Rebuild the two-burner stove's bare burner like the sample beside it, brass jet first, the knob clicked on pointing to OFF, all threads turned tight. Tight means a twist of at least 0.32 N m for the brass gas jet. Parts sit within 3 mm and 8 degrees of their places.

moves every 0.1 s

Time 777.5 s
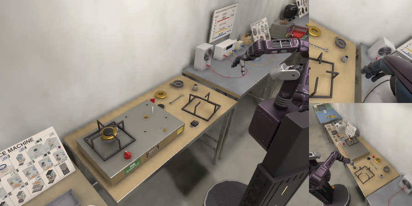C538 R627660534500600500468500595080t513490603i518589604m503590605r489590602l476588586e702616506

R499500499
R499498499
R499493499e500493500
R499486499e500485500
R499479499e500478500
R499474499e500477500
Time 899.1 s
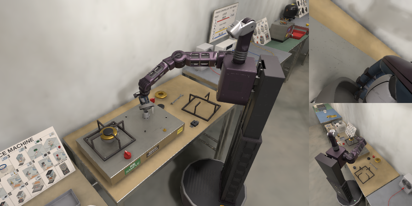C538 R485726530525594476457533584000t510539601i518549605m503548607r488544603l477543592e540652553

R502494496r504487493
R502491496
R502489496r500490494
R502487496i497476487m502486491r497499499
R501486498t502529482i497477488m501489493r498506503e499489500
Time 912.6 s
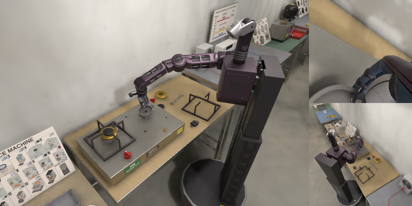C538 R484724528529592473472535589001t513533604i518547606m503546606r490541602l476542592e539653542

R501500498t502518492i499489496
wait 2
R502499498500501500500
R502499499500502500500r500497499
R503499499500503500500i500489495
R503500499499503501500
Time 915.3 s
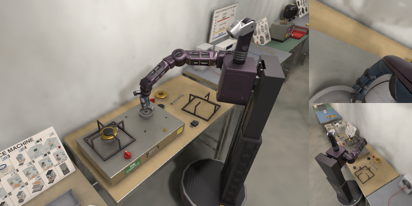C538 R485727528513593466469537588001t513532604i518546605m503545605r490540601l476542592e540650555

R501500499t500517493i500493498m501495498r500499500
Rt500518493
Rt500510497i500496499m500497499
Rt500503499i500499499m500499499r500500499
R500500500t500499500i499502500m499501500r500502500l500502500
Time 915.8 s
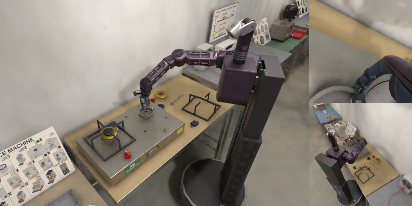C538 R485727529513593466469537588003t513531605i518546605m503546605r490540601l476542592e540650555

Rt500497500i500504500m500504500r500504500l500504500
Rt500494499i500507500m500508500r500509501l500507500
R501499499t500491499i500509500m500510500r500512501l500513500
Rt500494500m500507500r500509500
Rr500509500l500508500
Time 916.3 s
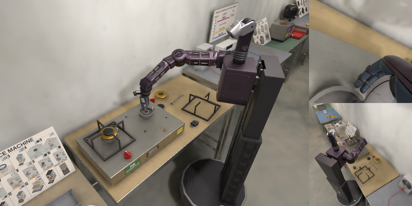C538 R485727529513593465469537588021t513522604i517556605m503556605r490552602l476556592e540650555

hold
hold
R501498500l501501500
R501494500
R501490499
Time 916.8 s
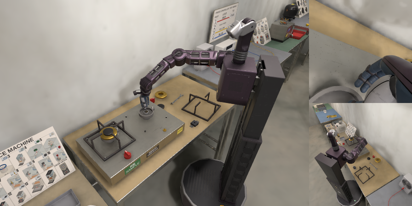C538 R485726529513593465469537588022t513522604i517557605m503557605r489557602l477558592e540650556

R500486499
R500485499
R501487499
R501490499
R501494499
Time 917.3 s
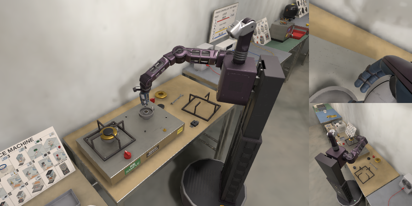C538 R485720529513593465469537588022t513522604i517557605m503557605r489557602l477559592e540646557

hold
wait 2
Rt500498500i500502501m500501500
Rt499490501i501512502m501507501r500494497l500498499
Rt499479501i502523501m501518502r501482485l503486494
Rt500473499i502524499m502527500r502476467l505477481
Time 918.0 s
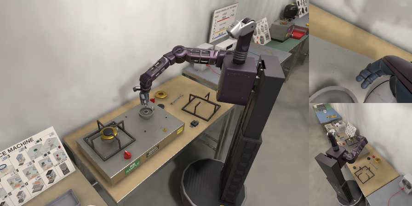C538 R485720529513593465469537588042t512512606i518569607m504565607r490549597l478554590e540646557

Rt501477498i502520497m502525499r502485461l505479467
Rr501496472l501489466
Rr500500489l500498479
Rr500500498
Rr500500498
Rr500500498
hold
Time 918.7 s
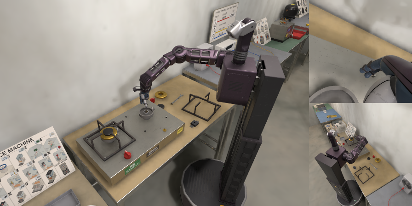C538 R485720529513593465469537588080t513489603i520589604m505589606r492533556l482533551e540646557

Rr500500499
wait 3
R503498504501500500500t499509501i500493501m500494499
R506496510502499501500t499517501i500485501m500488499
R511496521504499502500i500486501m500488500
R516498530506498503500t500512500i500488500m500487500
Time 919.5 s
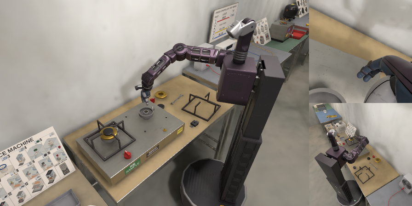C538 R488719535512594469468533589058t512505604i520574605m505577605r492533556l482533551e542643561

R520501539507498503500t500507500i500495500m500488500
R523505545508497503500t500506500i500496500m500495500e514487532
R524511547509497503500i500496500m500496500
R524515547509497503500t501506500i500497500m500499500l500500499
R525518547509497504500t500501500i500498500m500498500
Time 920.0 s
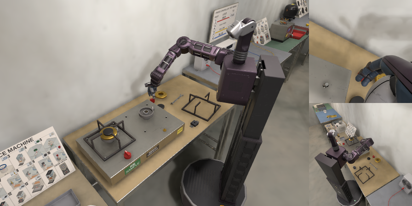C538 R499724558507598483462518591041t513514604i520568605m505568605r492533556l482533550e549639577

R525519546509497504500t500507500i499496500m500496500r500500499
R524521546509497504500t500498500i500499500m500499500r500501500e520513530
R523522545509497504500e521518529
R524523545508498504500e525523531
R524524544508498504500
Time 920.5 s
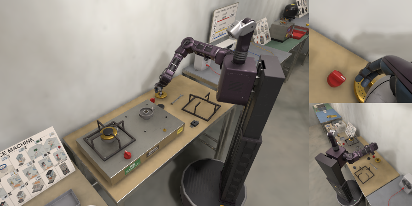C538 R511735582501600498457502590041t513513604i520566605m505567605r492534556l482533550e560646592

R522524542508498504500e530528527
R520523539508497504500e532530525
R517519532506498503500e526524518
R513514523505499503500e518515511
R508508513e513511507
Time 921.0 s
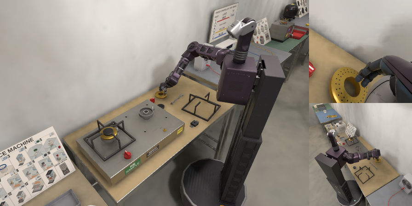C538 R519745599496600509454490588041t513512604i520566605m505567605r492534556l482533550e573657602

R504504506e508509504
Re504504502
hold
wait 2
R500503499501499500500
R500507499
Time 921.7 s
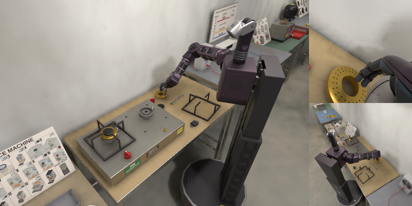C538 R520746600495599509454489588041t513512604i520566605m505567605r492534556l482533550e575660603

R500512499
R500515499
R500517499
R500516499500500501500t500505500i500495500m500495500e504516498
R500512499e505515499
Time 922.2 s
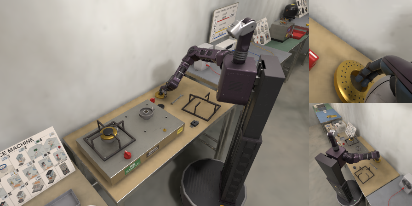C538 R519754600495599510453489588040t513513604i520565606m505566605r492534556l482533550e574665601

R501508499i500495500m500495500
Rt500504500i500494500m500495500
Rt500504500i500494500m500495500
Rt500504500i500494500m500495500
R501500499t500504500i500499500m499500500
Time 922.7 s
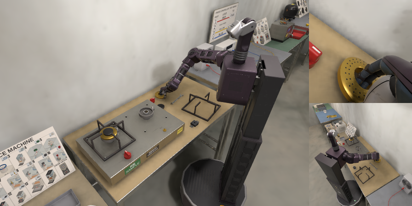C538 R519756600495599510453489588027t513519604i520558606m505559605r492534556l482533550e574668601

Rt500505499i499496499m500498499
Rt501516496i499490497m500492497r500500498l501500499
Rt502525491i498484495m500486495l501500498
Rt503527489i498483494m499485494r500500497
Rt503528489i498483494m499485494l501500498
Rr500500498l501500498
Ri498483495r500500498
R500498499r500500498l500500498
R500495499
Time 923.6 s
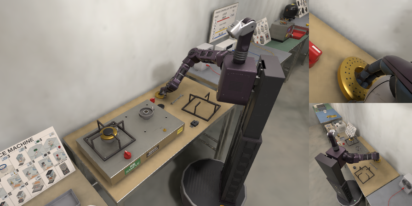C538 R519756600495599510453489588022t513522604i520557606m506557605r492534551l483533546e575668601

R500489497500499500500r500500498l500500498
R499481493500498500500
R497473486500495500500
R494466478501493501500r500501498l500501499e498479504
R492459469501489501500
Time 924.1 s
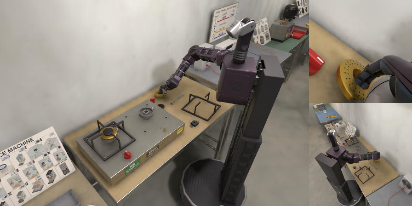C538 R518748596495600508448490585023t513522604i520557606m507558606r492534549l482533544e575663602

R490459461501487501500
R489462456501485500500
R489467452501483500500e486486492
R488469451501482500500e482485488
R488471450500482501500m498484493r499501499l500501500e481485486
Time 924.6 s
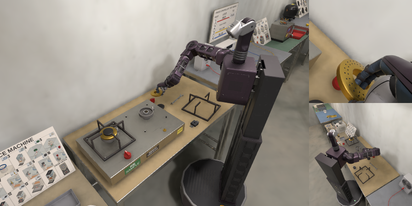C538 R513732577493600507430490570023t513522604i520557606m507558606r492535548l482534543e569654600

R487472450500483501500
R488473449500482501500
R488474448501482501500e478487479
R488476448501482501500e478487479
R487478447500481501500e479485476
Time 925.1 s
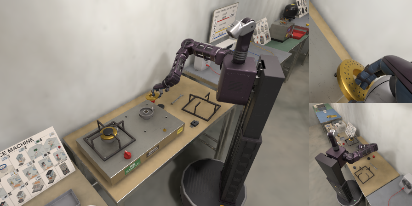C538 R505719549491599505410490543023t512522604i520557606m506558606r491536547l482535543e559648591

R487480447500481501500
R487484448500481501500
R488490449500482501500t504527490e482495473
R489495454500484501500
R492499463500487501500
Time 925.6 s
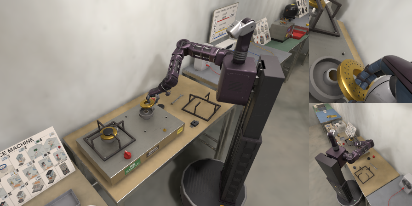C538 R498714524491600502401491513023t513522604i520557606m506558606r491536547l482535543e549644578

R494501474500491501500
R498503486500495502500
R500502494
R501500498
hold
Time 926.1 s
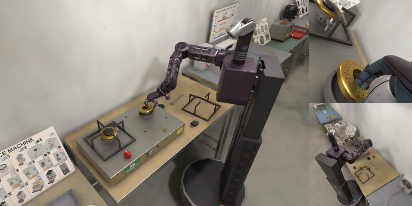C538 R496716517490600501401490504023t513522604i520557606m506558606r491536547l482535543e547646574

R501497499
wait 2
R501498499500500503500
R502499499501500504500
R503501499501500506500
R504503499502500508500
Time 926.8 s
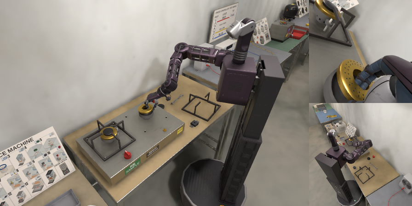C538 R496717517486599502401486504023t513522604i520557606m506558606r491536547l482535543e547648574

R504505499502499509500
R504505499502499509500e500509499
R503506499501500507500e499509496
R503506499501500506500e499508496
R502506499
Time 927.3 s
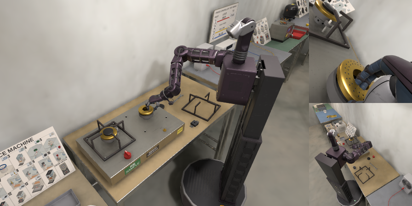C538 R497721517475597504403475503023t513522604i520557606m506557606r491536547l482535543e547653573

R502504499
R501502499
R501500499
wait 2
R501500499t502514496i499491497m499492496
Rt500499500i500499500m500499500
Rt500498500i500502500m500502500
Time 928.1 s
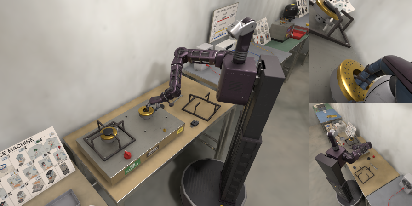C538 R497723517474596504404474503025t513520604i520558606m506558606r491536547l482535543e547655573

Rt500496500i500504500m500504500
Rt500491500i500511499m500510499r500500501l500500501
Rt500491500r500499504l500499503
Rt500495500i500505499m499505499r500499503
Rt500499500m499500500r500499505l501499504
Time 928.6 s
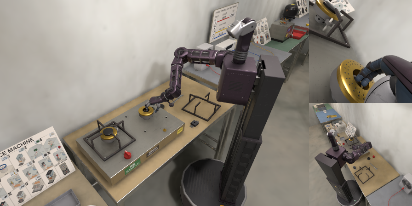C538 R497723517473596504404473502044t513511604i520568605m506568605r491535551l482534546e547655573

Rt500501500i500499500r500499504l501499503
Rr500499504l501499503
Ri500499500r500500502
Rl500500501
R501497499l500500501
R501493500
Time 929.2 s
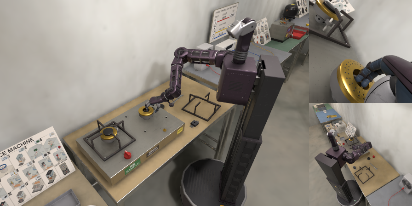C538 R497723517473596504404473502042t513512604i520567605m505567605r491534555l482533550e547655573

R502488504500502499500
R504483511500504498500
R507483520500506497500t500488500i500512500m500512500
R510487531499509495500t500484500i500516500m500516500e511484521
R512494540498512494500e516487527
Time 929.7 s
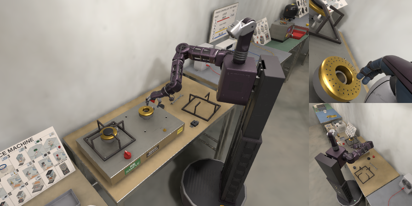C538 R500717525478597506403477510061t513503605i520577606m505577606r491534555l482533550e550649579

R514504546498514493500e519496528
R515514547498514493500e521504528
R515522547498514493500e522508527
R514527546498514493500e521512523
R514530544497513494500e520514519
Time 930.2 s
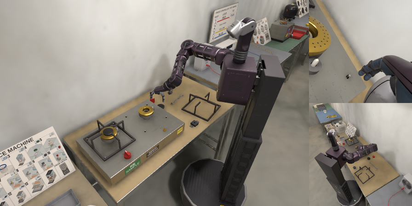C538 R507724549491599505407490534074t513496604i520582605m505582605r491534555l482533550e560651593

R513534540497512495500e519515517
R512536537497511496500e517518513
R510536531498510496500e512517508
R507531524499507497500
R505523515499505498500
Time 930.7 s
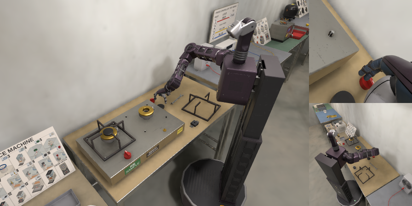C538 R513741566499600501414499551074t513496604i520582605m505582605r491534555l482533550e568659598

R504515509
R502507503
hold
hold
hold
hold
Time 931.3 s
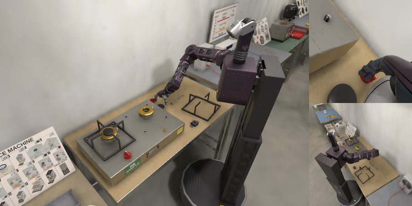C538 R514746569500600500415500553074t513496604i520582605m505582605r491534555l482533550e569661598

R500503499
R500507499500501500500
R500512499
R500515500
R501517500
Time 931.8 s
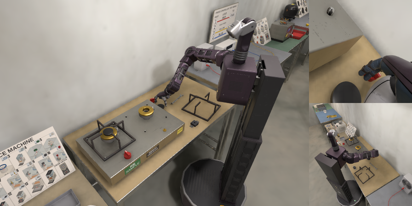C538 R514750569500600500416500553074t513496604i520582605m505582605r491534555l482533550e568664597

R500516499500500500500t500506500i500494500m500495500
R500512498
R500506499t500505500i500495500m500495500
R501502499t500505500i500494500m500495500e498499499
Rt500506500i500494500m500495500
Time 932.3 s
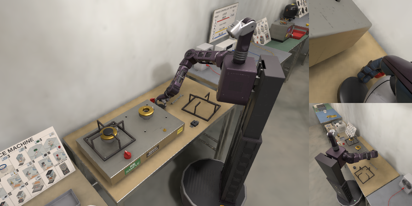C538 R514756569500600500416500554062t513502604i520576605m505577605r491534555l482533550e568668596

Ri500495500m500495500
Rt500505500i500499500m500495500
Rt499500500m500498500
Rt500506500i500496500
Rt500512500i500493500m500495499r500500498l500500498
Rt501517499i499491500m500493499l501500498
Rr500500498
Ri499491500m500492499r500500498l501501498
Rr500500498
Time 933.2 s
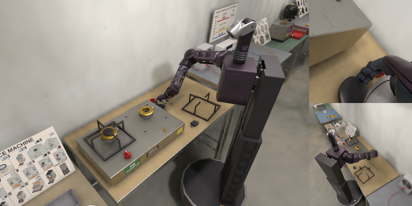C538 R514756569500600500416500553052t513507605i520572605m505572605r491534552l483533547e567668595

R500498499r500500498l500500498
R500495499
R500489498r500500498l500500498
R499480496
R497470492
